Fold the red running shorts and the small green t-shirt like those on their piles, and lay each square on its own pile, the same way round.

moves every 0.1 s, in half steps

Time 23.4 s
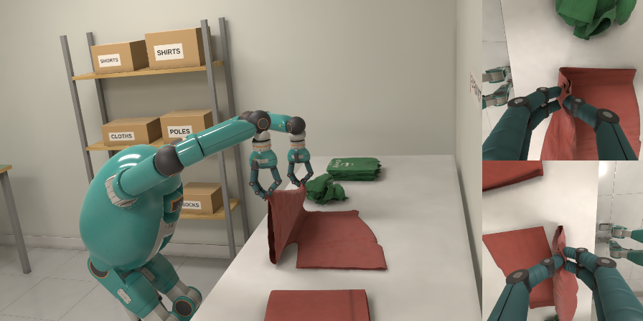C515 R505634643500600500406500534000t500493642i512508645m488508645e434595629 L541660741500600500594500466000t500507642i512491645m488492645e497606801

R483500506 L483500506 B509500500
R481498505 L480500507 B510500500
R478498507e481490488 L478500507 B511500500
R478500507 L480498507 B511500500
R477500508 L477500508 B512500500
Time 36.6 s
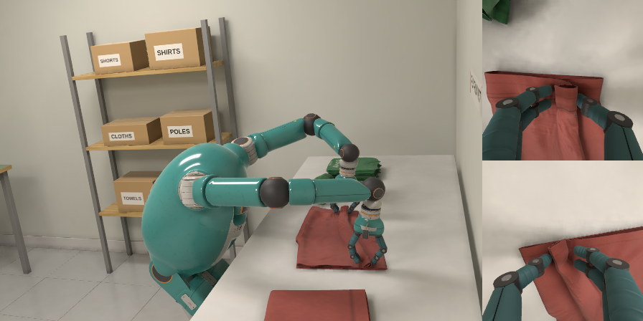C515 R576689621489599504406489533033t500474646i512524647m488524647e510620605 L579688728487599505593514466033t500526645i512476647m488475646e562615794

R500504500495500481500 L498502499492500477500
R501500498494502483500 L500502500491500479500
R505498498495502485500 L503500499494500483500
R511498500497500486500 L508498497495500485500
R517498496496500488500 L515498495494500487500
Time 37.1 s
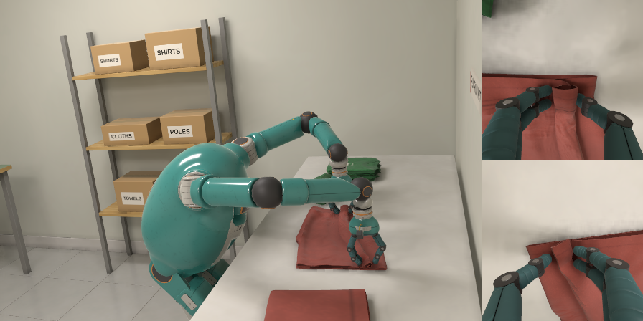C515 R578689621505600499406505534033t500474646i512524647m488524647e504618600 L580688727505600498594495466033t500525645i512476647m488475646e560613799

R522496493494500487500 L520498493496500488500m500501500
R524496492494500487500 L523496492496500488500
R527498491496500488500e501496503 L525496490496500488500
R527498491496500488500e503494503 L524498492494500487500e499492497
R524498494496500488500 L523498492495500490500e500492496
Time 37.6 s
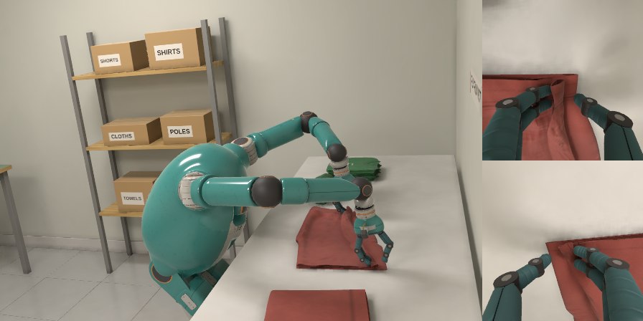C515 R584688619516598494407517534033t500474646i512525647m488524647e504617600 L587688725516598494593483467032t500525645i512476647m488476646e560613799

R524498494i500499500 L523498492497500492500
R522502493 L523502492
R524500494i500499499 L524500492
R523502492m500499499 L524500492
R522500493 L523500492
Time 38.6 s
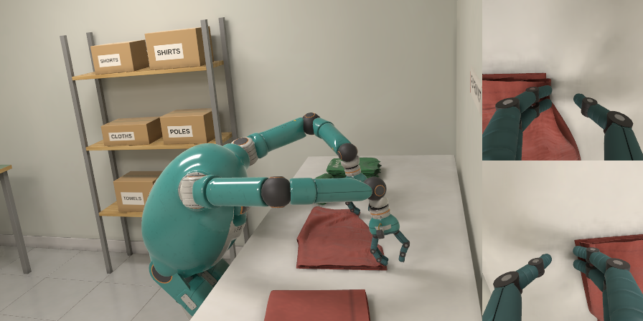C515 R596688615519598493408520533032t500474646i512524646m488524646e512621608 L598687721519598493592479467032t500525645i512476647m488476646e562614794

R514484497 L517484496
R513476499 L515476495
R511472498 L513472494
R510472497 L510472495
R507480498 L507480498
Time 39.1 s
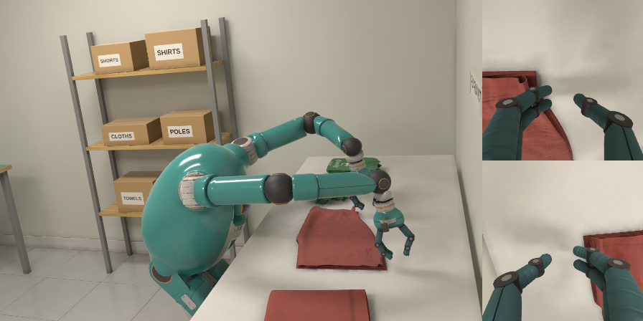C515 R600682615519598493408521533032t500474646i512524646m488524646e514619611 L602681720520598493592479467032t500525645i512476647m488476646e562613792

L503492499
hold
hold
R498496506499492502500i500501501 L490496494502508501500i500499500m500499500
R495490513499486504500t500499500i500502501m500502501 L479490488503514503500t500501500i500498500m500498500
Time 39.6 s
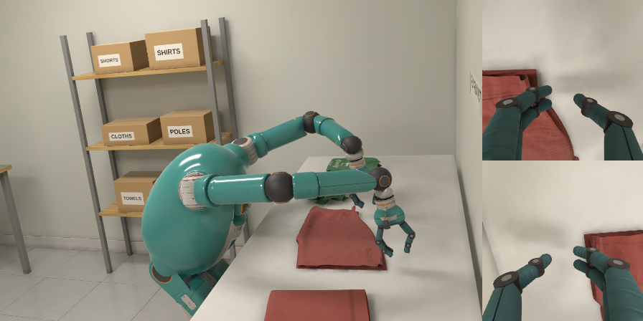C515 R600680615519598494407520530033t500474646i512524647m488524646e514619612 L601679718519598493591480463033t500525645i512476647m488476646e562612792

R494486521500482504500 L473486485505518504500
R495486524500480504500t500498500i500502500m500502500 L470486484505520504500t500502500i500498500m500498500
R495486524500478506500 L466486482505524504500
R494486526499476508500t500497500i500503500m500502500 L465486480504526506500t500503500i500498500m500498500
R494486528499474508500i500502500m500502500 L461486478504526506500m500498500
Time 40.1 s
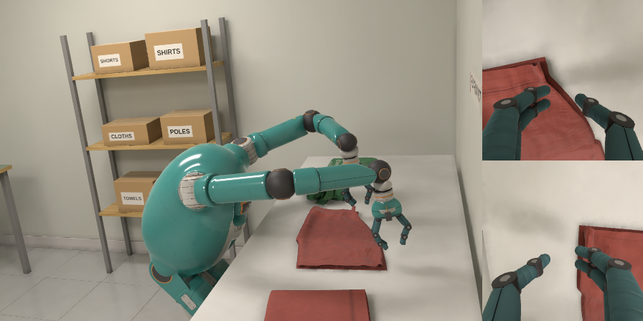C515 R598676622514599496402514510038t500472646i512527647m488527647e516617614 L592675714513599493582485444038t500528645i512473647m488473646e563610789

R491486529500472506500t500497500i500503500m500503500 L457486477504528506500t500503500i500497500m500497500e501488486
R490486531502470507500 L456488474506530507500e502484479
R491488533501470509500t500497500i500503500m500503500 L454488474506532507500t500503500i500497500m500497500
R493492536500468511500 L453492473506532507500t500502500
R493490536498468510500t500497500i500503500m500503500 L451490472506534507500t500503500i500497500m500497500
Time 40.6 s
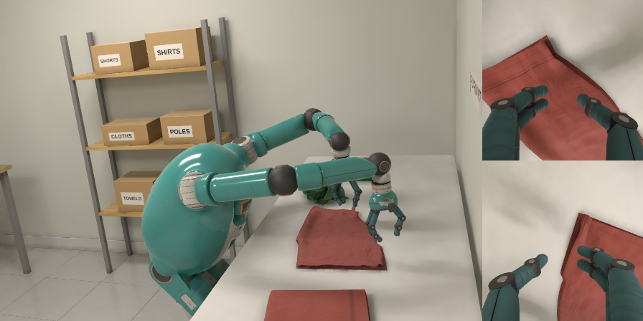C515 R596673631507600500402507482045t500468646i512530647m488530647e518616618 L580672707506600496563493423045t500532645i512470647m488470646e563608784

R490492537499466508500 L448492469505536508500
R490494537501466509500t500497500i500503500m500503500 L448494469506536507500t500503500i500497500m500497500
R489498539501464509500 L446498468506536507500
R490500541500464506500i500502500m500503500 L442500467505536504500t500502500i500498500m500498500
R488502547499462502500m500502500 L437504463501536503500m500498500
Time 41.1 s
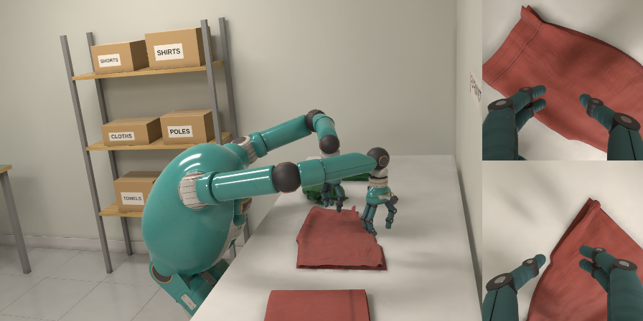C515 R593672642500600500413500451051t500465646i512533647m488533647e520615623 L564671698500600500533500406051t500535645i512467647m488467646e565607774

R485506550500462500500t500498500i500502500m500502500 L432506459499536502500t500502500i500498500m500498500
R485508550500464500500 L429510457500536500500i500498500m500498500
R485512550500464500500t500498500i500502500m500502500 L429512457500534500500t500502500i500498500m500498500
R487514551500464500500 L431514458500534500500i500498500e496498443
R487514549500464500500t500498500i500502500m500502500 L436514460500534500500t500502500i500498500m500498500
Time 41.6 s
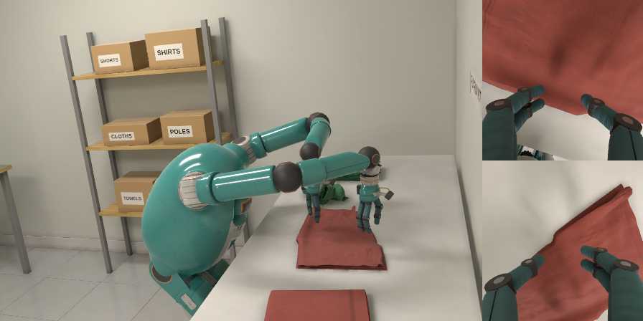C515 R589675655500600500435500424055t500463646i512535647m488535647e521616624 L545674687500600500501500400055t500537645i512465647m488465646e565608760

R488514542500466500500 L443516465499534502500
R491514535500466500500t500498500i500502500m500502500e502502507 L451518470499534502500t500502500i500498500m500498500
R492516527502468501500e505500508 L461518478500532500500
R494516521502470501500e502502505 L472516485500530500500
R498518512500476500500e503510503 L484518492500524500500
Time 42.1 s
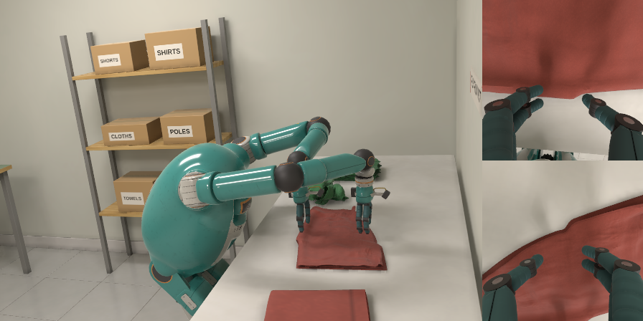C515 R587679663500600500460500408059t500461646i512537647m488537647e522616626 L535679681500600500471500404059t500539645i512463647m488463646e564610749

R500516506500482500500 L493516495500516500500
R499516502500490500500 L499516497499508502500
R498518499 L500518500
R501520498 L502518501
R501520498 L500518500
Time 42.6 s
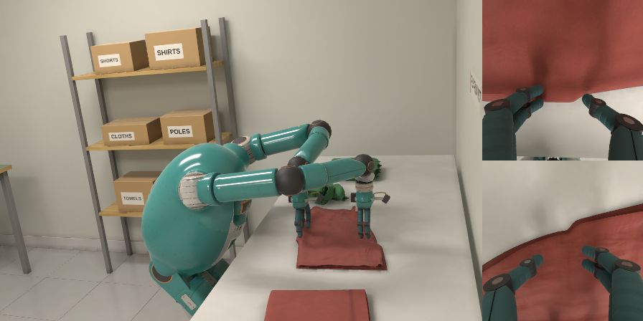C515 R587684664500600500466500406059t500461646i512537647m488537647e522619626 L534684681499600500466500406059t500539645i512463647m488463646e564613748

R500518500 L500516500
R500514500 L500514500
L500508500
R500502500
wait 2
R500506500 L500506500
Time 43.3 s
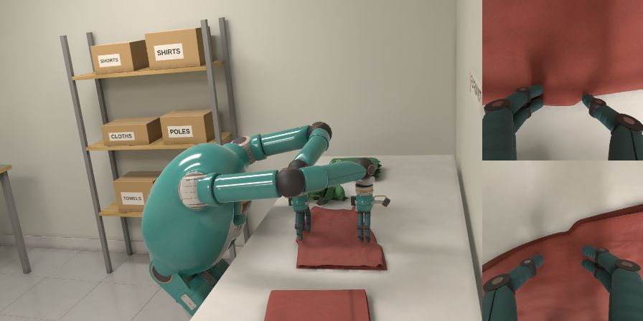C515 R587687664500600500466500406059t500461646i512537647m488537647e523621626 L534686681499600500466500406059t500539645i512463647m488463646e564615748

R502510501 L500510500
R502516501 L500514500
R503516499 L500514500
R502516501 L502512501
R502512501 L503510499
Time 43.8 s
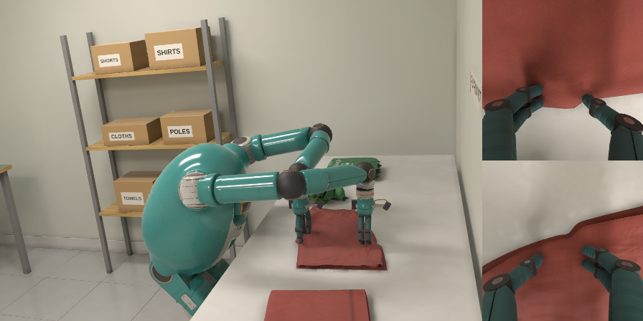C515 R587690664500600500466500406059t500461646i512537647m488537647e523623627 L534689681499600500466500406059t500539645i512463647m488463646e565617747

hold
L500504500
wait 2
R500504500 L500504500
L500506500
R502506501t500506499i500495500m500495500 Lt500493499i500505499m500505500
Rt500512498i500491499m500491499 Lt500486498i500511499m500511499
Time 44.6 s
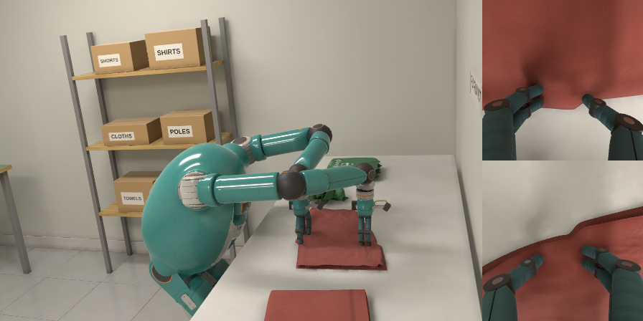C515 R587691664500600500466500406058t500462646i512537647m488537646e523623627 L534690680500600500467500406058t500538645i512463646m488463646e565617747

R500504500t500516497i500487498m500487498 Lt500481496i500515498m500515498
R500504500t500512498 Lt500487498
Ri500492499m500492499 Li500509499m500509499
Rt500502500i500495500m500496500 L500504500t500498501m500505500
Rt500500501i500497501m500498501 Lt500500501m500503501
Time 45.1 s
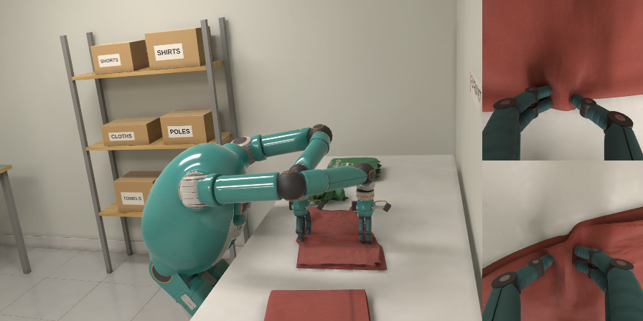C515 R587691664500600500466500406031t500477643i512525645m488525645e523623627 L534690680500600500466500406028t500521643i512477645m488476644e565617747

Rt500498501i500500501m500501501 Lt500502502i500500501m500500502
Rt500495501i500503501m500503501 Lt500507502i500496502m500496502
Rt500493501i500505501m500505501 Lt500509502i500493502m500494502
Rt500493501i500505501m500505501 Lt500509501i500493501m500494501
Rt500494501i500506501m500506501 Lt500507501i500493501m500493501
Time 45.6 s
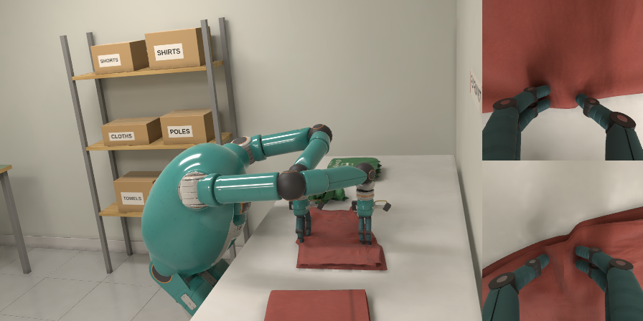C515 R587691664500600500466500406040t500470645i512527646m488528646e523623627 L534690680500600500466500406039t500529645i512473646m488473646e565617747

Rt500495501m500505501 Lt500506501i500494501
Ri500505501m500505501 Li500494501m500494501
Rt500502501i500500501m500500501 Lt500502500i500498500m500497501
Rt500508498i500494499m500494499 Lt500493498i500505499m500504499
Rt500518495i500487497m500487497 Lt500484496i500512498m500511498
Rt500524492i500481495m500481495 Lt500477493i500518496m500517496
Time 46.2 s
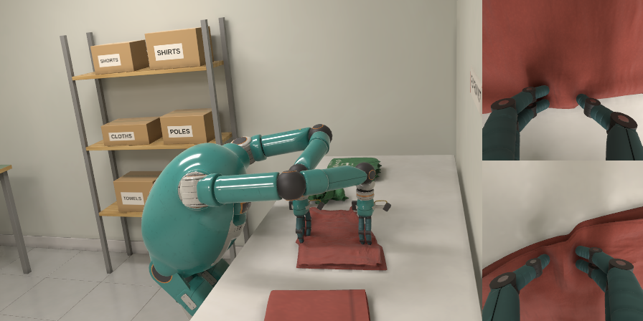C515 R587691664500600500466500406034t500475644i512525646m488525646e523623627 L534690680500600500466500406036t500527644i512474646m488474645e565617747

R500504500i500484496 Lt500477492i500519495m500518495
Rt500509498i500490498m500490498 Lt500485495m500514497
Rt500500502i500497501m500497501 Lt500496501i500506500m500506500
Rt500497503m500500502 Lt500501503i500502501m500502502
Rt500495503i500502502m500503502 Lt500504503i500499501m500499501
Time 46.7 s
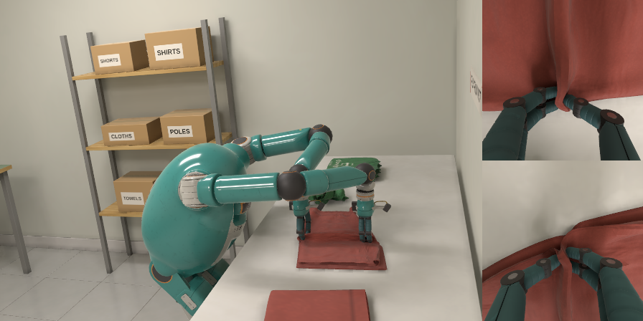C515 R587692664500600500466500406006t500489642i512512644m488512644e523623627 L534690680500600500467500406005t500510641i512488644m488488644e565617747

Rt500491503i500507502m500508502 Lt500509503i500493502m500494502
Rt500489504i500510503m500510503 Lt500513504i500490503m500490503
Rt500490503i500510502m500510502 Lt500512504i500490503m500490503
Rt500491502i500509502m500509502 Lt500510503i500491503m500490503
Ri500507502m500507502 Lt500507502i500492502m500491502
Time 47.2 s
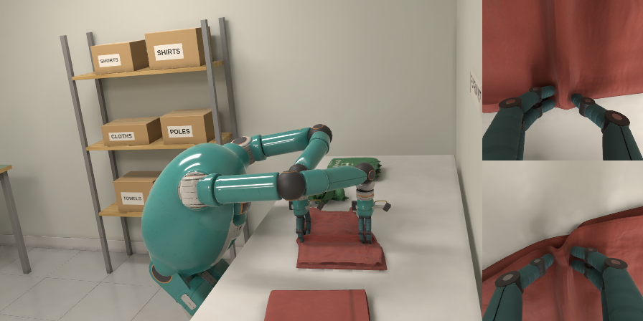C515 R587691664500600500466500406028t500477645i512521646m488521646e523623627 L534690680500600500466500406026t500523645i512480646m488480646e565617747

Rt500495501i500506502m500506502 Lt500506501i500492502m500492502
Rt500501501i500501501m500500501 Lt500501500i500497501m500496501
Rt500509497i500494498m500494498 Lt500493498i500505499m500504499
Rt500520492i500486495m500486495 Lt500484495i500511497m500511497
Rt500525489i500481493m500481493 Lt500477491i500517494m500517495
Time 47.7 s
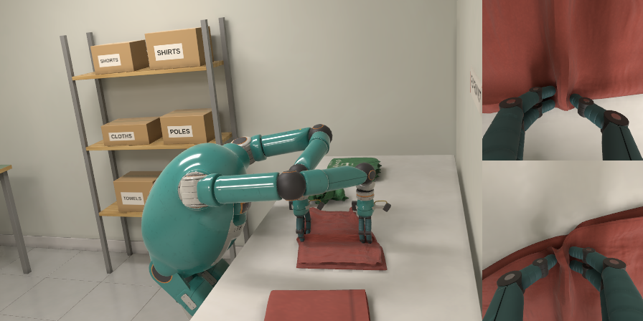C515 R587691664500600500466500406010t500487641i512514644m488515644e523623627 L534690680500600500466500406015t500516643i512484645m488484645e565617747

Rt500520491i500484494m500484494 Lt500478490i500517494m500517494
Rt500512495i500488496m500489496 L500504500t500484493i500514495m500514495
Rt500510496i500490497m500490497 Lt500490496m500511496
Rt500511496i500489497 Lt500490496
Rt500513495i500488496m500489497 Lt500488494i500513495m500512495
Rt500514493i500486495m500487495 Lt500486493i500515494m500514494
R500502500t500515492i500485494m500486494 Lt500485493
Rt500516492m500485494
Ri500484494 Lm500515494
Ri500484493 Lt500485492i500516493
Rt500517491m500485493
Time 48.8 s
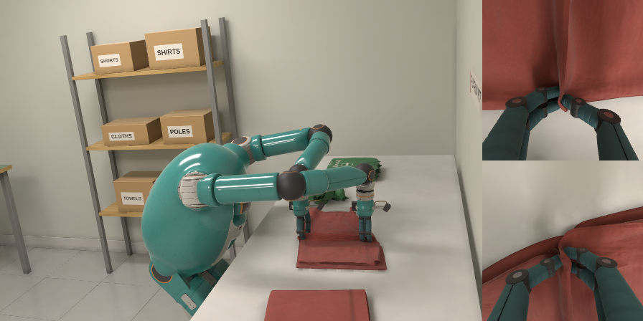C515 R587691664500600500466500406000t500494642i512509645m488508644e523623627 L534690680500600500467500406000t500507641i512490645m488490644e565617747

Rt500518490i500483492m500484492 Lt500484492
Lm500516493
Li500517493
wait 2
R500494500 Lt500483491m500517493
R497486501t500517491i500484493m500485493
R497486503t500507496i500493497m500494497
R497490501t500486502i500512501m500513501 Li500518492
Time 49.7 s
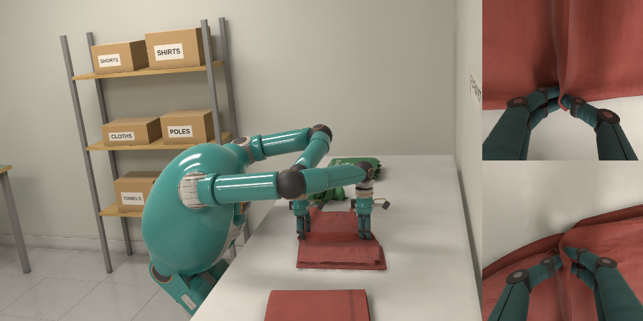C515 R587689664500600500466500406000t500493642i512509645m488508645e523622627 L534690680500600500467500406000t500507642i512490645m488490645e565617747

R498494499t500471503i500525501m500525502
Rt500468503i500527501m500528502
Rt500479502m500519501 Lm500517492
R500500500i500509500
Rt500499500
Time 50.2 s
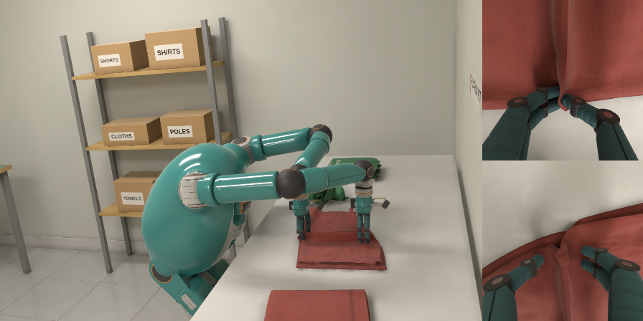C515 R586689664500600500466500406056t500463645i512536646m488535646e523622626 L534690680500600500467500406000t500507642i512490645m488490645e565617747

R500498500
R503496499
R505494498500498500500
R510496497500494500500
R515496495500490500500
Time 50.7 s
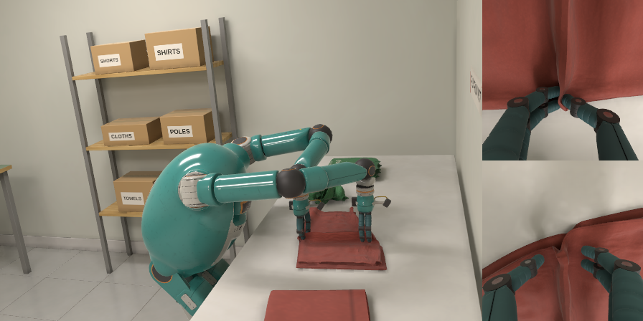C515 R588687664500600500469500405056t500463645i512536646m488536646e523621627 L534690680500600500467500406000t500507642i512490645m488490645e565617747

R520498493500484500500
R522500493500482500500
R520504493500484500500
R516504493500486500500
R510504495
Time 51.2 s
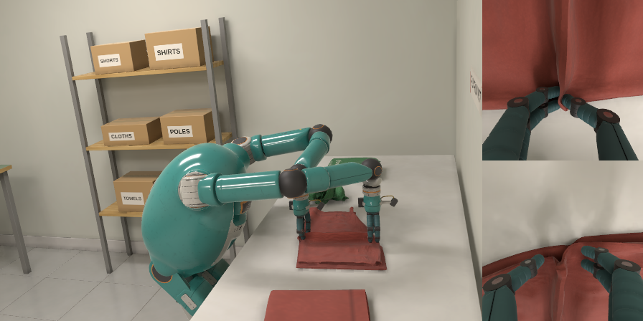C515 R593688662499600500482500402056t500463645i512536646m488536646e525623631 L534690680500600500467500406000t500507642i512490645m488490645e565617747

hold
hold
hold
R501504498498496499500
R503508497498494499500
R504514495497494501500
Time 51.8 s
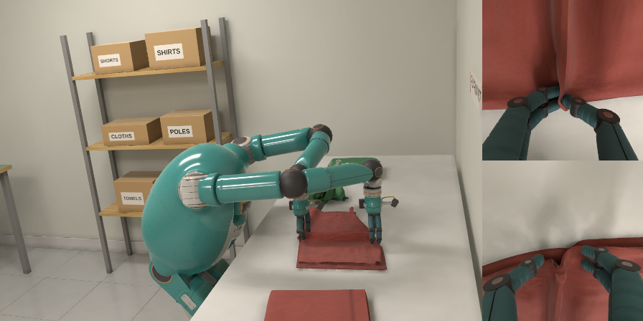C515 R593689661500600499485499401056t500463645i512536646m488536646e525624632 L534690680500600500467500406000t500507642i512490645m488490645e565617747

R505516493497494501500
R503514493496494500500
R502512494496494499500
R503508497498496499500
hold
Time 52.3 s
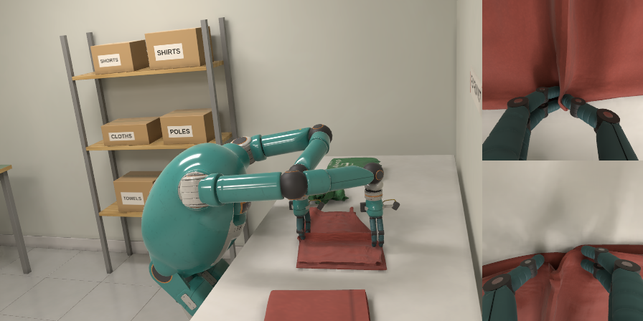C515 R594691660500600496490496401056t500463645i512536646m488535646e525625633 L534690680500600500467500406000t500507642i512490645m488490645e565617747

L500506500500502500500
R500504500m500501501 Lt500482490
Rt500504500i500497500m500498500
Rt500512498i500491499m500491499
Rt500520495i500485497m500485497
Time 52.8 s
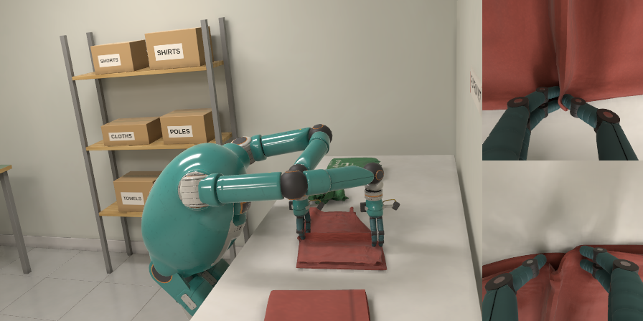C515 R594691660500600496490496401045t500470644i512532646m488532646e526625634 L534690680500600500466500406000t500507642i512490645m488490645e565617747

Rt500520495i500484497m500484497
Rt500511498i500490499m500489499
Rt500503501
Rt500498502i500499501m500497501
Rt500495502i500502501m500500501
Rt500491503i500506502m500504502
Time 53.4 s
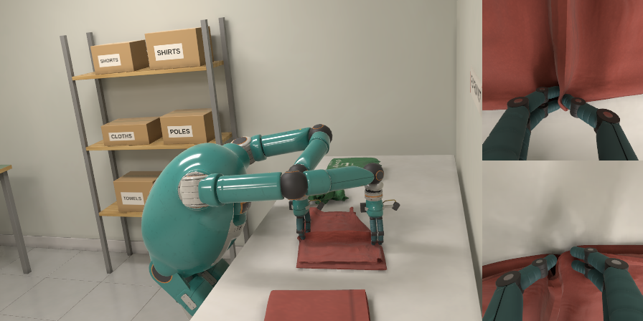C515 R594692660500600496490496401021t500482643i512520645m488521645e526625634 L534690680500600500466500406000t500507642i512490645m488490645e565617747

Rt500489503i500508502m500507502
Rm500507501
Rt500494501i500505501m500508502
Ri500504500m500507501
Rt500496500i500503500m500507501
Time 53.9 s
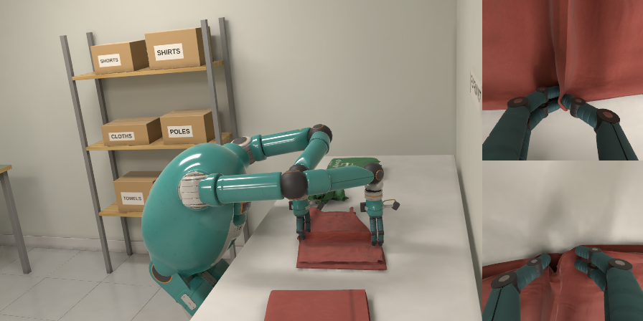C515 R594691660500600496490496401037t500472645i512527646m488526646e526625634 L534690680500600500466500406000t500507642i512490645m488490645e565617747

Rt500499500i500501500m500503501
Rt500506499i500495499m500496500
Rt500515496i500488497m500489498
Rt500523492i500482495m500483495
Rt500523491i500482494m500481494
